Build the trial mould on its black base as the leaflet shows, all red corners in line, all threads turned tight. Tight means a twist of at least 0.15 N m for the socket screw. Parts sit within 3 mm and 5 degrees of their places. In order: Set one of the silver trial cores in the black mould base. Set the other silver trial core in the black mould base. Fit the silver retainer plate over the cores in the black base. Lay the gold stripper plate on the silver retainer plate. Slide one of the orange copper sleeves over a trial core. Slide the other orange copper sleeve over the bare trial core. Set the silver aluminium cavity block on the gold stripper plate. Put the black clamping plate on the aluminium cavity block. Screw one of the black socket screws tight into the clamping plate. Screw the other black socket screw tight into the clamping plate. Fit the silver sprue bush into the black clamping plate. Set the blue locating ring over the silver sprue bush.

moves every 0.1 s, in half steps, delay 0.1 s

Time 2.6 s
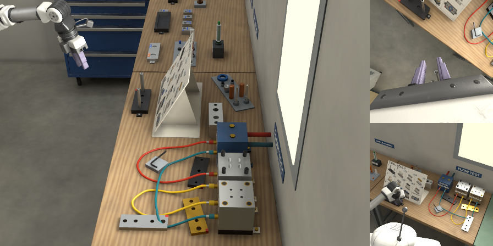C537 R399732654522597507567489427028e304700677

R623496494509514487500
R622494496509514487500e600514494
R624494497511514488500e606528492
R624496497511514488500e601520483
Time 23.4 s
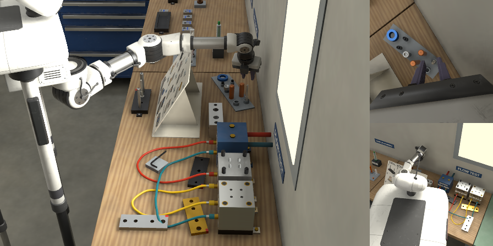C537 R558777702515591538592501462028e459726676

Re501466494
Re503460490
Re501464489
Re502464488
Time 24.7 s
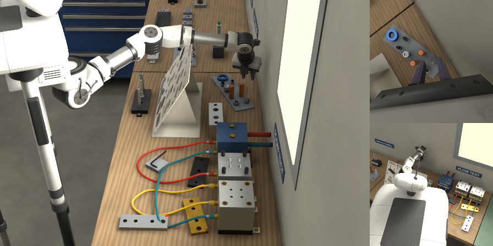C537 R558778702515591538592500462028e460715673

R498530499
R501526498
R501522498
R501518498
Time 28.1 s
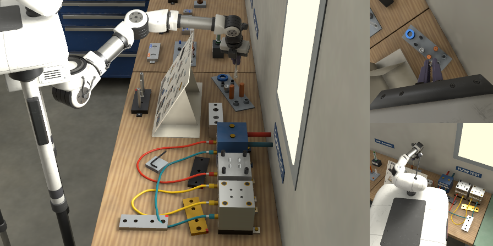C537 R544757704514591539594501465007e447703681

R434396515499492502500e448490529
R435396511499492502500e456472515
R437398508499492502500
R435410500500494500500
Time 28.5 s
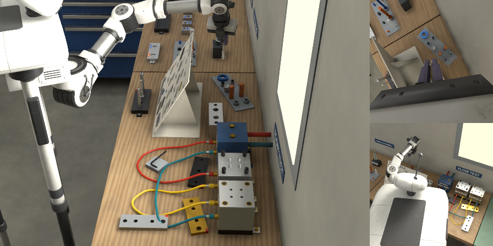C537 R530735707512591539595500470007e436700687

R429434494500494500500e448482518
R413456490500492500500e433496528
R395472490499492502500
R379480489499492502500
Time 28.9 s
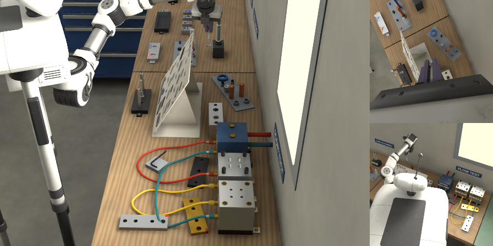C537 R513722705510591540597500475007e424694690

R375486489497492501500
R374496490497490501500
R376504491499490502500e396518522
R378516492499492502500e397532520
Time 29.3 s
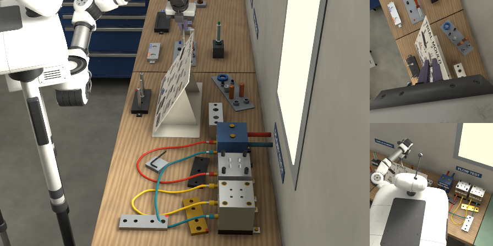C537 R487719703508591540598500480007e401691695

R379530493500492500500e393534514
R386548494500492500500
R395564494499492502500
R408582495497492501500e398522483
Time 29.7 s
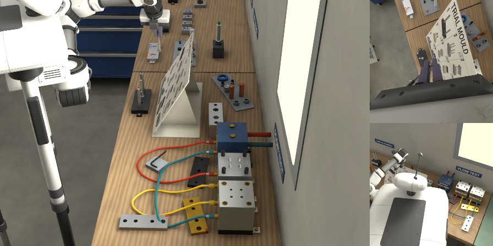C537 R462726701506591542599500486007e378698698

R423598496497492501500e409520479
R437608496500492500500e429538490
R452614497500492500500
R465616498500494500500
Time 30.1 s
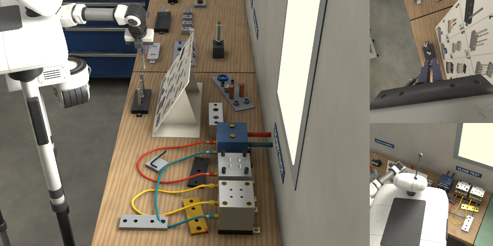C537 R447747700504591542600500492007e359704695

R477612497500494500500
R486598497
R492578498500496500500
R496558500
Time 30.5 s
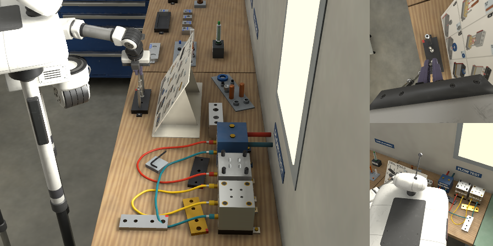C537 R443770700502591542600500495007e354714696

R500540500
R501526498
R500516500
hold
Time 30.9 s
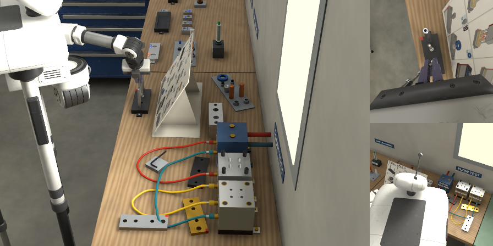C537 R442778700502591542600500496007e355719697

hold
hold
R500500500
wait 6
R501512498
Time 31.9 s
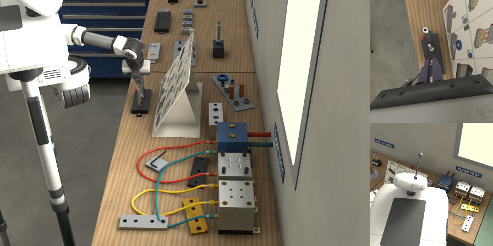C537 R442778700502591542600500496007e355719697

R500526496
R500532496
R501530498
R500522500
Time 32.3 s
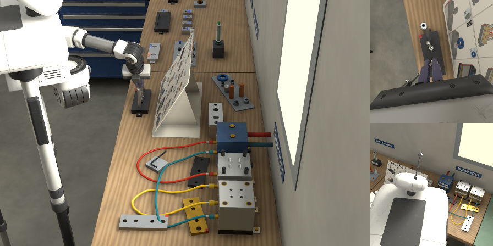C537 R442783699501591542600500496007e355721698

R500514500
R500510500
R500510500
R500512500
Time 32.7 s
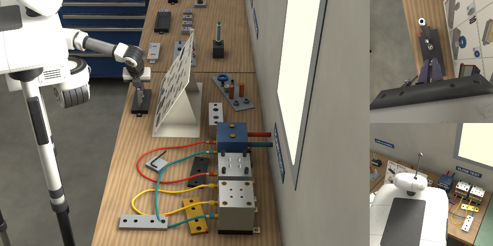C537 R443787699501591542600500496007e356723699

R500514500
hold
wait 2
R500502500498500499540
R500502500498500499540
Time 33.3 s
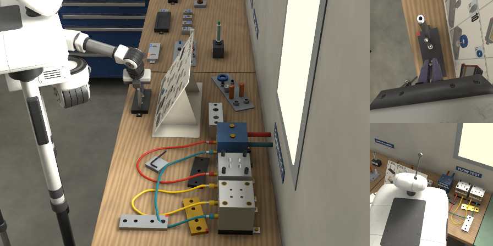C537 R443789699501591542600500496007e356724699

R500502500500500500540
R500502500500500500540
R500500500500500500540
R500498500500500500536
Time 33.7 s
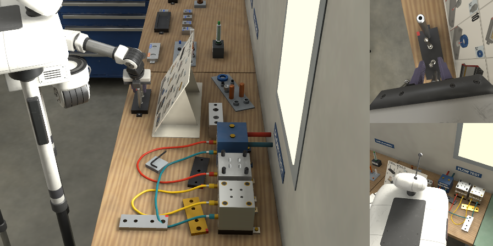C537 R442789699502591542600500496040e356724699

hold
hold
hold
hold
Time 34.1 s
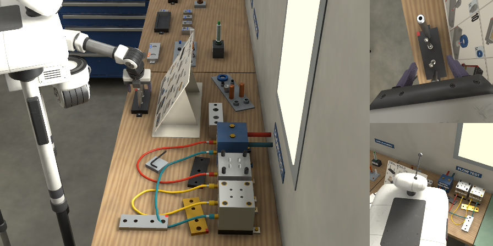C537 R443789699502591542600500496076e356724699

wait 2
R500494500
R500480500
R501462498
R503450495499502502500
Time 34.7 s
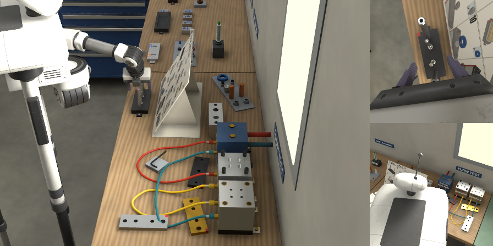C537 R443786699502591542600500496076e355723699

R511444479498504504500
R523446456496510503500
R536448431494516503500
R546448411491520504500
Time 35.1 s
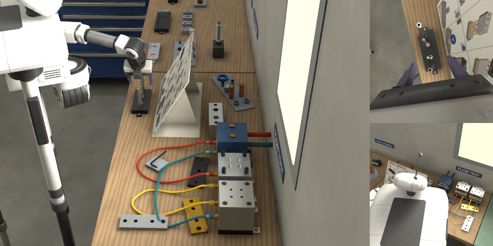C537 R446774693502592540600502491076e359717699

R553450399489524503500
R554454393488526501500
R553456390487528495500
R552458387484532492500
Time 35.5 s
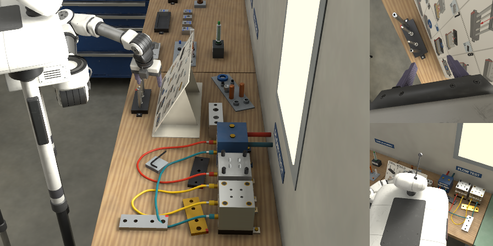C537 R457764671508594532596502473076e376711702

R552462383481534488500e580502506
R553466381482534486500e583504505
R550472379482534486500e589504499
R544476377483536484500
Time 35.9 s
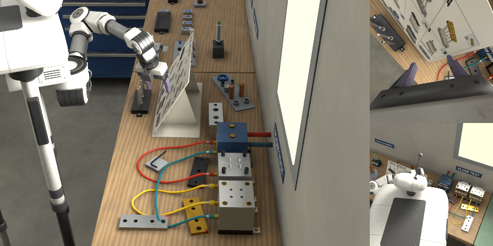C537 R468756647522596518587489451076e393709703

R536484372485536485500
R528494370489536490500
R519504370491536495500
R509516371494536499500
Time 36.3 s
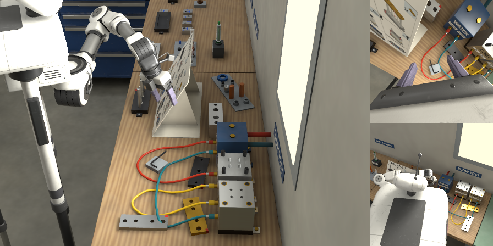C537 R475753620532595502570478432076e413707700

R497526372496536500500e614492447
R488536376498536504500
R482546380503534508500
R477552384507532513500e623506404
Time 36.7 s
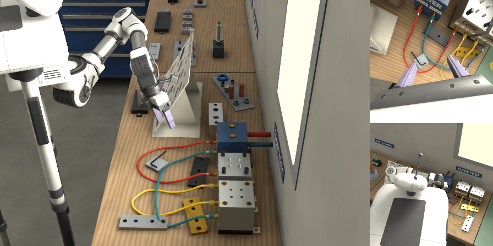C537 R474759594530595493551478417076e437704689

R473556389511532517500e629536392
R471558392512532520500e614536381
R470560394512530520500e594524373
R468560393510530519500e578522369
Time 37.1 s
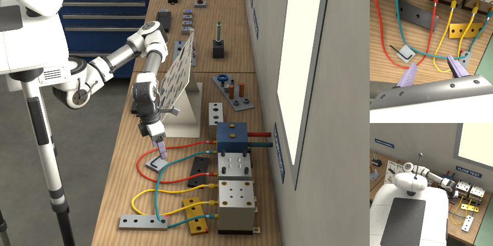C537 R469771570515599495532491406076e463708666

R468560393510530516500e566530370
R470562394508528515500e553538370
R470560398505526512500e539542378
R471558404503524508500
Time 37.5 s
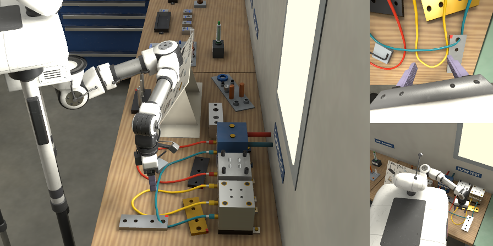C537 R462784548502600501512501401076e477714638

R477552415500518504500
R482544432498514504500
R488532451497510501500
R491522466497506501500
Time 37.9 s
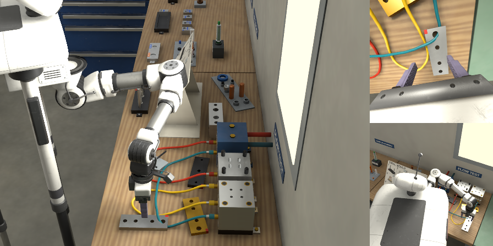C537 R457795531499600502499502400076e481722617

R493516478498504499500
R498510487498502499500
R498504495498502499500
hold
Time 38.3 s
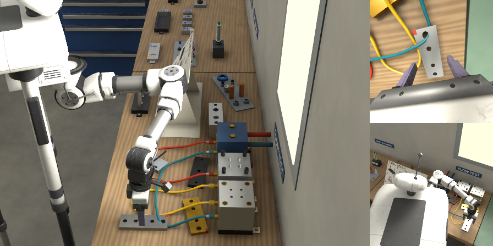C537 R456798527499600501497501400076e481724612

hold
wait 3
R499510502
R499520502
R499528502
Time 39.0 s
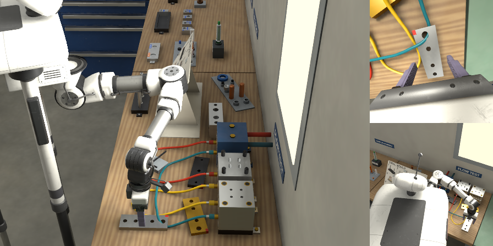C537 R456799527500600501496501400076e482724612

R499528502
R499524502
R499520502500502500500
R500516500
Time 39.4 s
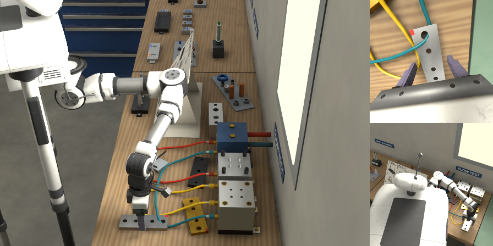C537 R456804527499600501496501400076e482727611

R500514500
R500510500
hold
hold
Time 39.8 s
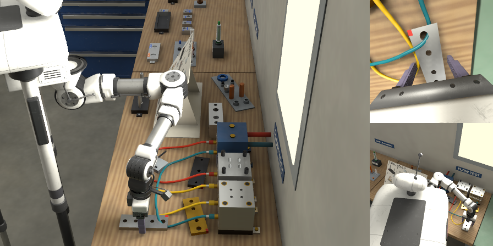C537 R456807527499600501495501400076e482729611

hold
R500500500500500500460
R500500500500500500460
R500500500500500500460
hold
R500500500500500500460
